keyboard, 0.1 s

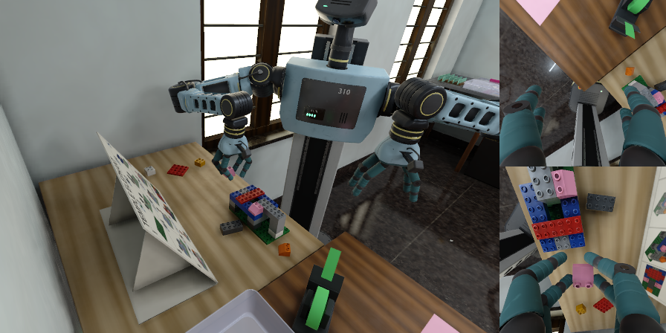R -20 484 735, -2 100 3, -87 0 -50, 23, tips 19 -29 131, 19 10 131, -19 22 130, -19 -21 131. L 344 372 536, 0 100 0, -100 0 7, 112, tips 19 66 131, 19 -66 131, -19 -66 131, -19 66 131. Base. Camera 624, 4 53 85, 100 -8 0

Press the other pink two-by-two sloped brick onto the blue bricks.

R> d11 f1 s3 q8 j1
